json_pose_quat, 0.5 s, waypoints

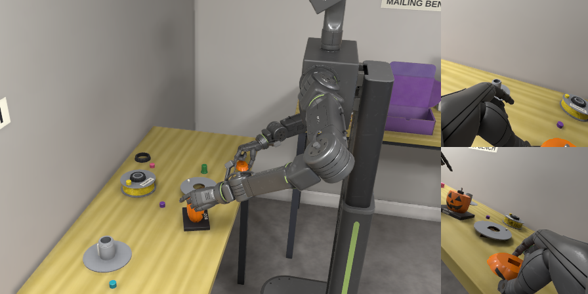R 335 -81 43, 21 46 -86, 90 25 36, 24, tips 13 13 105, 13 64 105, 5 37 57, -9 34 51, -18 34 46. L 407 354 162, 43 -64 -64, -83 -56 0, 50, tips 13 3 105, 13 -82 105, 5 -37 62, -8 -34 55, -18 -32 50. Base. Camera 74 1581 1000, 18 -87 -46, -98 -21 2
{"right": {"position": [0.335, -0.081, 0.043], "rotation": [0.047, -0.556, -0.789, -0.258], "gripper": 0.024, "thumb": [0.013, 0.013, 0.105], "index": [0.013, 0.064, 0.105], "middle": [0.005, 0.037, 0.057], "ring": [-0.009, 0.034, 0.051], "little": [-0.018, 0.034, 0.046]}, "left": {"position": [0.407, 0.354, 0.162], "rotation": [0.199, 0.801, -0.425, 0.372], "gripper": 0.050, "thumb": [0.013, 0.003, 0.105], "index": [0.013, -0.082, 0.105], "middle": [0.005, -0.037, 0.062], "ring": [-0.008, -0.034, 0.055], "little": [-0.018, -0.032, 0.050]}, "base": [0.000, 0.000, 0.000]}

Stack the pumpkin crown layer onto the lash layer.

{"right": {"position": [0.427, 0.028, 0.131], "rotation": [0.064, -0.573, -0.783, -0.233], "gripper": 0.009, "thumb": [0.013, 0.017, 0.104], "index": [0.014, 0.059, 0.105], "ring": [-0.009, 0.035, 0.051], "little": [-0.018, 0.034, 0.047]}, "left": {"position": [0.407, 0.355, 0.161]}}
